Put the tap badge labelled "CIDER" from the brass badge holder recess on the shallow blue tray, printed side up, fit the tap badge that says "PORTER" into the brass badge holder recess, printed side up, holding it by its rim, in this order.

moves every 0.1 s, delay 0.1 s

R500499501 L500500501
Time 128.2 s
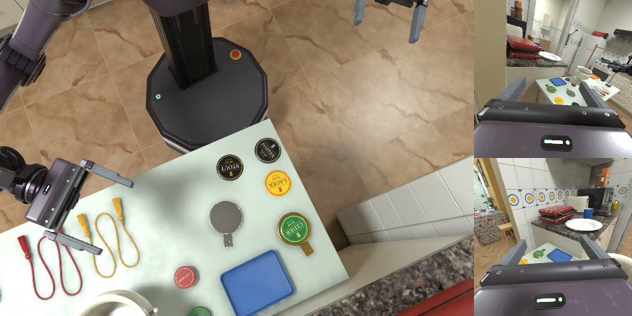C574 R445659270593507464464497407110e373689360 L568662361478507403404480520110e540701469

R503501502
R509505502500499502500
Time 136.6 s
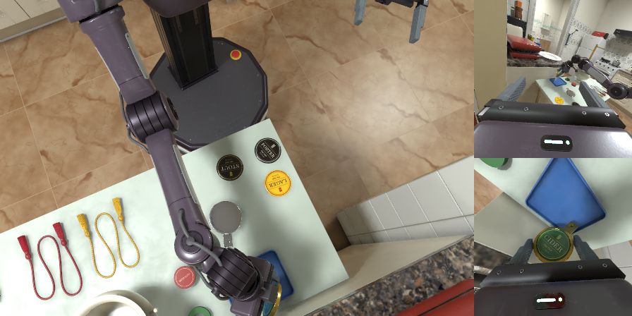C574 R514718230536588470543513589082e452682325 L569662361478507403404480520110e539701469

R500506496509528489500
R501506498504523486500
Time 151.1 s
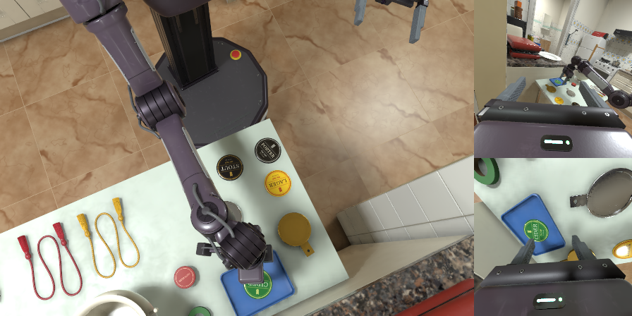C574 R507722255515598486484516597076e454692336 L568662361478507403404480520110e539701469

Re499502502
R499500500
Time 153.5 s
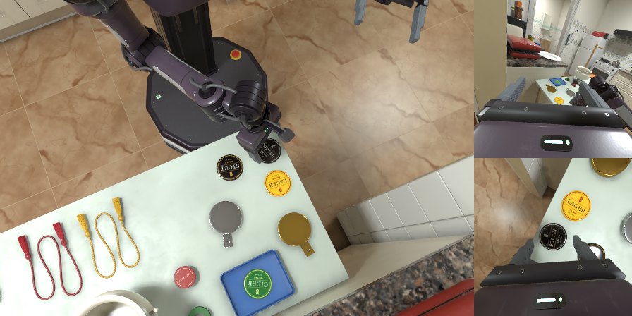C574 R515728322525596485447500415080e437711380 L569662361478507403404480520110e540701469

hold
hold
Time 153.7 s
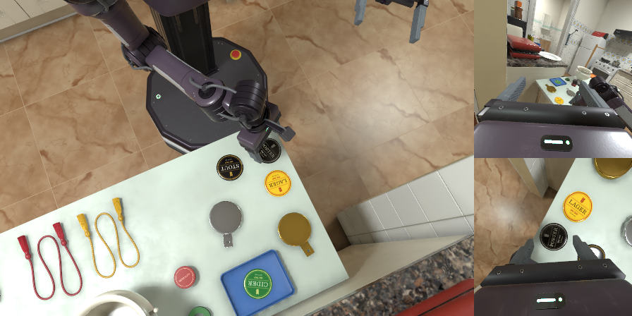C574 R515728322525596485448500414080e437710380 L569662361478507403404480520110e540701469

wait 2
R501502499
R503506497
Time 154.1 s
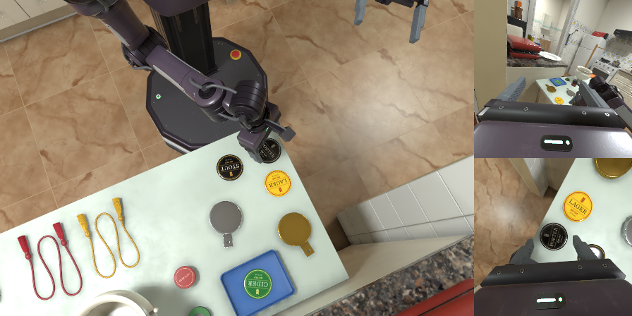C574 R515728322525596485448500414080e437710380 L569662361478507403404480520110e540701469

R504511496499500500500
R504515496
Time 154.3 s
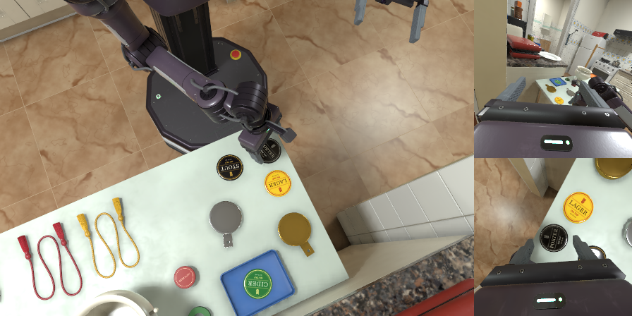C574 R516730321525596485448500415080e436711378 L569662361478507403404480520110e540701469

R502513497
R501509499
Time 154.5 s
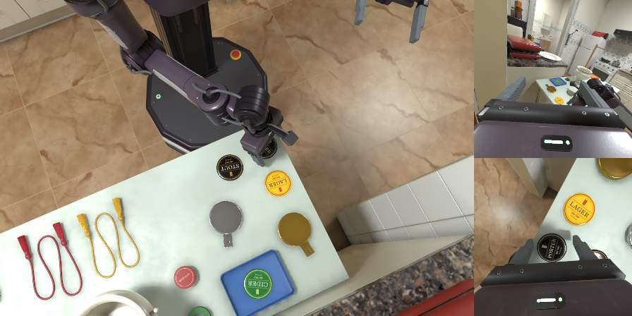C574 R517734320525596484448499415080e435711377 L569662361478507403404480520110e540701469

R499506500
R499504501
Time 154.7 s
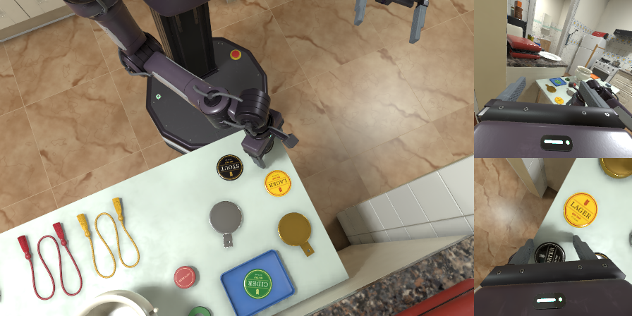C574 R517735320525596484448499414080e434711376 L569662361478507403404480520110e540701469

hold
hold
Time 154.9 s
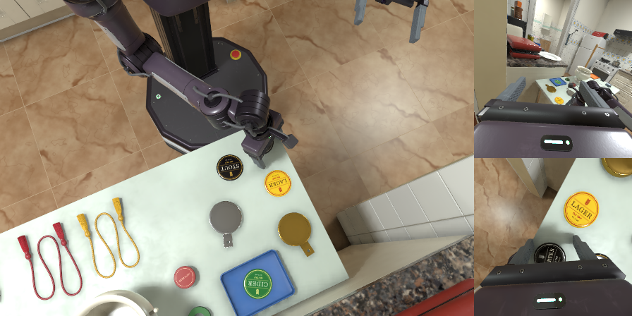C574 R517736320525595484448499415080e434711376 L568662361478507403404480520110e540701469

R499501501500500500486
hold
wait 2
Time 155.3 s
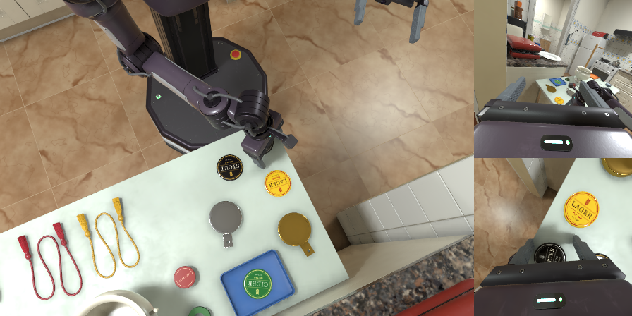C574 R517736320525595484448500415080e434711377 L569662361478507403404480520110e540701469

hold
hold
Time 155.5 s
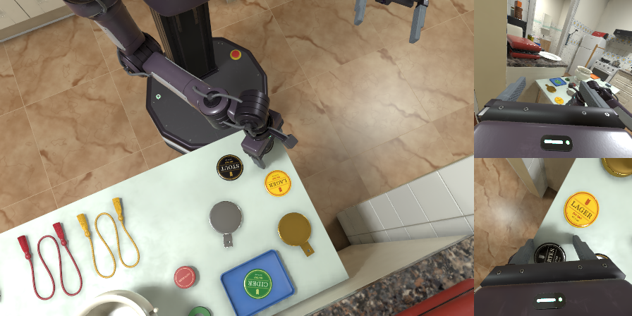C574 R518736321525595484448500414067e434711377 L569662361478507403404480520110e540701469

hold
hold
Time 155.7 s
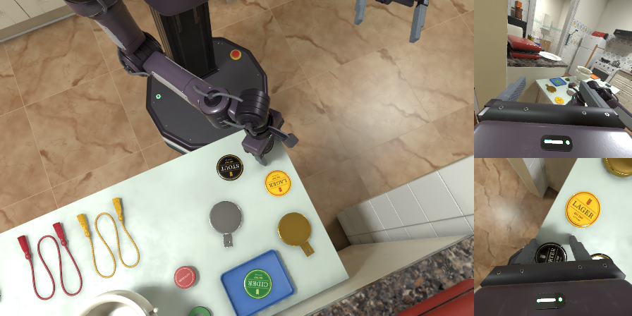C574 R518736321525595485448500414066e435711377 L569662361478507403404480520110e540701469

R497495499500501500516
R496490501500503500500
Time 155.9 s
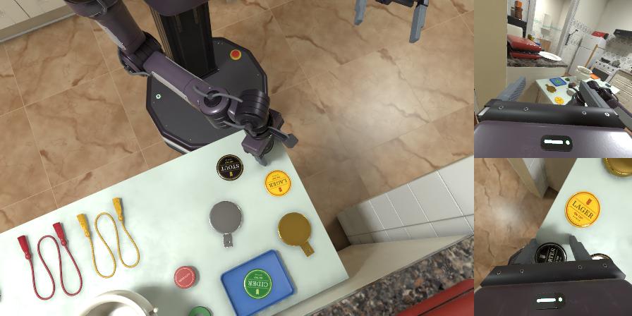C574 R517736320525596485448500415066e435711377 L569662361478507403404480520110e540701469

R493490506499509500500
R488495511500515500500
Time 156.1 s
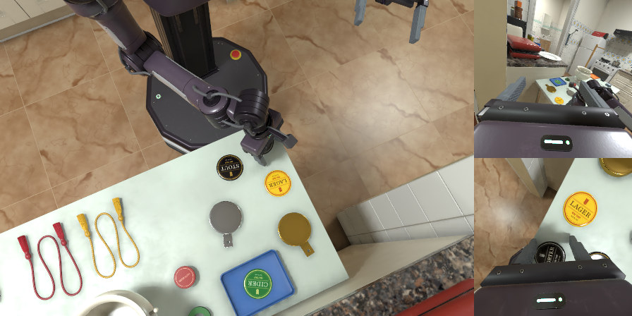C574 R517733321525595484445500417066e433711377 L569662361478507403404480520110e540701469

R487499511500515500500
R490501509500511500500
